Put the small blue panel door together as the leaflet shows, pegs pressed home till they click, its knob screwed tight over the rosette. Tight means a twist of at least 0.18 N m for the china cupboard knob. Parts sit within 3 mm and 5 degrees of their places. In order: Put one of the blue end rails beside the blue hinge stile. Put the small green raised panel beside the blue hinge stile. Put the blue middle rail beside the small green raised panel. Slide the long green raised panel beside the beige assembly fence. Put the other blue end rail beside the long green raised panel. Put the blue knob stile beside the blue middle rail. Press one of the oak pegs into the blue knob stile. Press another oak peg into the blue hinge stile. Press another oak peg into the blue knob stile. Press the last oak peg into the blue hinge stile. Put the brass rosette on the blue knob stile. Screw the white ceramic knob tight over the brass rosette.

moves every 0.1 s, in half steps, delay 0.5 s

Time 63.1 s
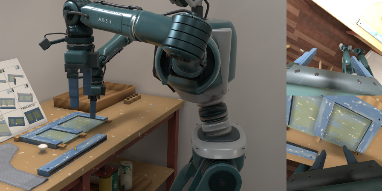C515 R448628649494600504478495597054e493548709 L461571507499600500512500599110e522526464

R499500502
hold
hold
hold
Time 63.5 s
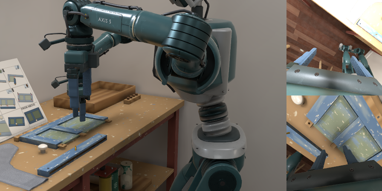C515 R439627635501600501444500583054e479549694 L461571507499600500512500599110e522526464

B499499503
B498497513
B496494528
B493490542
B491487554
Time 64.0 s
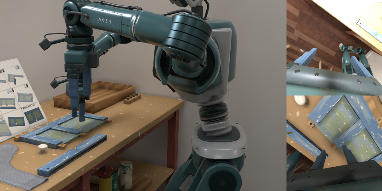C515 R438627634501600500444500583054e479550693 L461571507499600500512500599110e522526464

B490484563
B490483570
B489482572
B489482572
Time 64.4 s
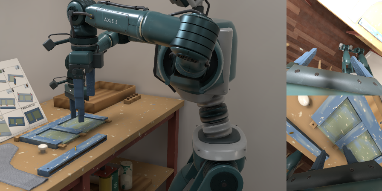C515 R438627631501600500440500580054e476550691 L465571505500600500508500600110e528526464

B489483569
B490485563
B492487554
B494490542
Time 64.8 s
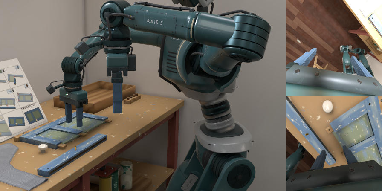C515 R437627616501600500427500568054e464550682 L488571497499600500489500599110e557527468

B496494528
B498497514
hold
hold
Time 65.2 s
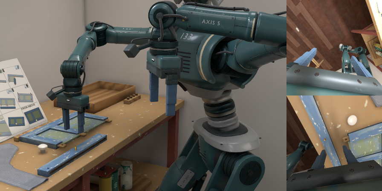C515 R440627599500600501414500551054e452550669 L514571493499600500469500595110e588527480

hold
hold
R501520498
R501544496
